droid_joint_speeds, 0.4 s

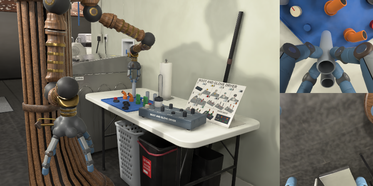R joints 5 -5 50 112 4 -109 -119, 301 -599 93, 0 0 -100, 42 91 0, 195, tips 0 -110 179, 109 0 179, 0 109 179, -109 0 179. L joints 28 69 101 90 -68 -80 -70, 252 833 185, 0 -1 -100, -62 -79 1, 25, tips 0 22 178, 23 0 178, 0 -23 178, -22 0 178. Torso joints 493. Base. Camera 720 -1440 547, -17 96 -20, 98 18 2

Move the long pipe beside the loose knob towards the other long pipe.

[0.00, 0.00, 0.00, 0.00, 0.00, 0.00, 0.00, 0.00, 0.000, 0.000, 0.000, 0.000, 0.000, 0.000, 0.000, 0.000, 0.000, 0.000, 0.000, 0.000, 0.03, -0.07, 0.03, -0.08, 0.04, 0.06, 0.00, 0.95, 0.000, 0.000, 0.000, 0.000, 0.000, 0.000, 0.000, 0.000, 0.000, 0.000, 0.000, 0.000, 0.000, 0.000, 0.000, 0.000]
